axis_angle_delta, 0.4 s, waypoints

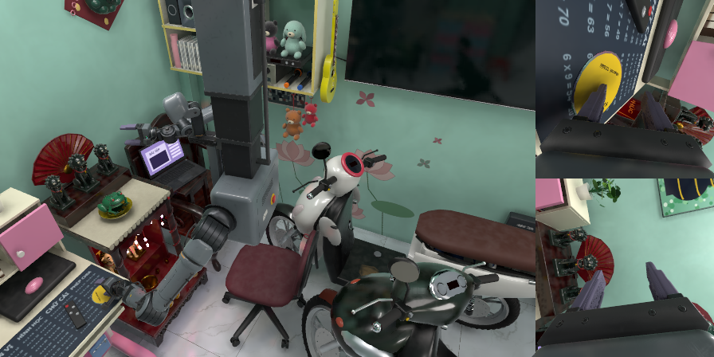R 671 -194 596, 96 28 0, 0 0 100, 70. L 654 267 43, 88 -13 -46, 46 -7 89, 60. Base. Camera -450 1018 1500, 26 -74 -62, -95 -31 -3

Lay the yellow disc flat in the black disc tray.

right position: 0.0 0.0 0.0
left position: -4.2 0.7 -0.4; rotation: 0.16 0.97 -0.16 0.5; gripper: 6.0
base: 0.0 0.0 0.0
